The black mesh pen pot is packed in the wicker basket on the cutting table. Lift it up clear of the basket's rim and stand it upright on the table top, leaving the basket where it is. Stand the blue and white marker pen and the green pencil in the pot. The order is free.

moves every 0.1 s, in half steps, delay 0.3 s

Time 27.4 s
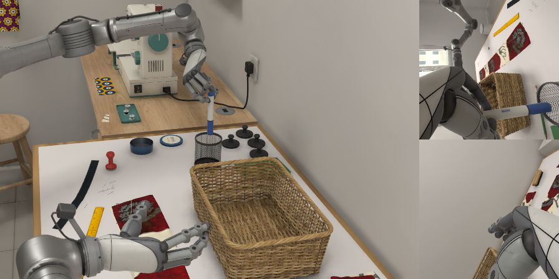C527 R491638448547495588588516454104t509490633i525612635m507613635r489613631e382682376 L509649611565565462551500586004t518462622i519434623m507451568r489453560e406616640

L509580488513500522500t501494498
L508580490515500523500e553516441
L507568492513500520500t501493498i501506497
L505554493511500515500t501492498i501508497
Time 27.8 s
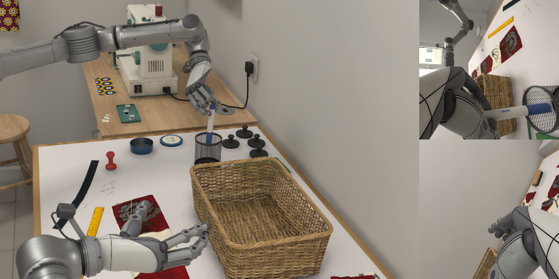C527 R491638448547495588588516454104t509490633i525612635m507613635r489613631e382682376 L510661610558574466551500586004t518462622i519434623m507451568r489453560e411618636

L501536496507500509500t501490497i501509496
L498520499t501492498i501507497
L497506501501498503500t500498499i500503499
Lt500501500i501500500
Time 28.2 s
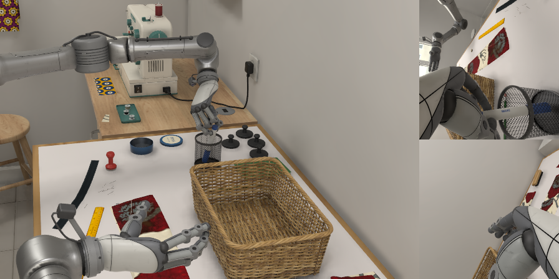C527 R491638448547495588588516454104t509490633i525612635m507613635r489613631e382682376 L512674608548583471551500586003t518462622i519434623m507451568r489453560e420622625

Lt500501500i501499500
Lt500501500i500499500
Lt500501500i500499500
Lt499503500i499497500
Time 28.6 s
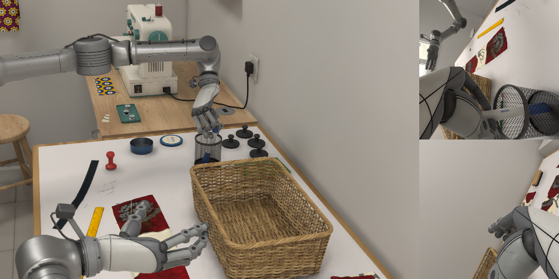C527 R491638447547495588588516454104t509490633i525612635m507613635r489613631e382682376 L512676608546585473551500586005t517463622i519433623m507451568r489453560e422623622

Lt499508500i499494500m500501504r500501503
Lt499508500i499494500m500501506r500503506
Lt499506500m500500506r500503507
Lm500500507r500502507
